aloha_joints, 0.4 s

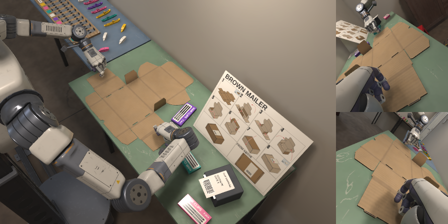R joints 24 46 -39 78 101 -68 -87, 476 -254 787, 1 17 -98, 3 98 17, 27, tips 16 17 107, 16 76 107, 6 44 74, -10 40 66, -21 39 59. L joints 36 53 -62 77 116 -58 -92, 475 258 787, 1 -18 -98, -4 98 -18, 28, tips 16 -17 107, 16 -77 107, 6 -43 74, -10 -40 66, -21 -39 59. Torso joints 761. Base. Camera 59 -784 1927, 38 45 -81, 76 -65 0
[0.634, 0.928, -1.074, 1.351, 2.028, -1.009, -1.604, 0.29, 0.016, -0.017, 0.107, 0.016, -0.077, 0.107, 0.006, -0.043, 0.074, -0.010, -0.040, 0.066, -0.021, -0.039, 0.059, 0.425, 0.806, -0.677, 1.354, 1.760, -1.189, -1.526, 0.28, 0.016, 0.017, 0.107, 0.016, 0.076, 0.107, 0.006, 0.044, 0.074, -0.010, 0.040, 0.066, -0.021, 0.039, 0.059, 0.761, 0.000, 0.000, 0.000]

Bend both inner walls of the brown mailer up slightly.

[0.628, 0.899, -1.078, 1.335, 2.011, -0.993, -1.602, 0.29, 0.016, -0.017, 0.107, 0.016, -0.077, 0.107, 0.006, -0.043, 0.074, -0.010, -0.041, 0.066, -0.021, -0.039, 0.059, 0.429, 0.778, -0.688, 1.336, 1.742, -1.177, -1.527, 0.29, 0.016, 0.018, 0.107, 0.016, 0.076, 0.107, 0.006, 0.044, 0.074, -0.010, 0.040, 0.067, -0.021, 0.039, 0.059, 0.761, 0.000, 0.000, 0.000]
